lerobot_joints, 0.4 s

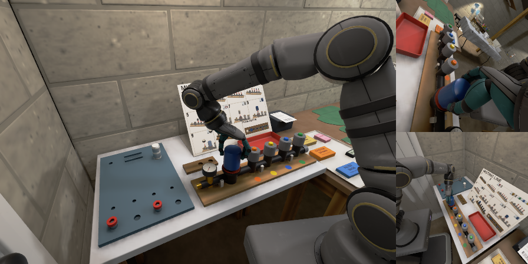R joints -10 29 39 95 -30 99 167, 360 173 942, 0 0 -100, -35 -94 0, 50, tips 12 7 105, 20 70 106, 6 69 106. Torso joints 505. Camera -81 320 1283, 86 -8 -50, -11 -99 -3
{"j1.pos": -9.6, "j2.pos": 29.5, "j3.pos": 39.1, "j4.pos": 94.6, "j5.pos": -29.6, "j6.pos": 99.2, "j7.pos": 166.6, "grip.pos": 62, "thumb_x.pos": 12.2, "thumb_y.pos": 7.4, "thumb_z.pos": 104.6, "index_x.pos": 20.3, "index_y.pos": 69.6, "index_z.pos": 105.7, "middle_x.pos": 5.7, "middle_y.pos": 69.5, "middle_z.pos": 105.7, "t1.pos": 505.4}

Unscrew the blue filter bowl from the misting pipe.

{"j1.pos": -5.6, "j2.pos": 12.1, "j3.pos": 45.0, "j4.pos": 116.0, "j5.pos": -44.3, "j6.pos": 76.2, "j7.pos": 130.1, "grip.pos": 38, "thumb_x.pos": 15.3, "thumb_y.pos": 41.4, "thumb_z.pos": 97.0, "index_x.pos": 19.0, "index_y.pos": 52.4, "index_z.pos": 103.3, "middle_x.pos": 4.5, "middle_y.pos": 51.9, "middle_z.pos": 101.2, "t1.pos": 505.5}
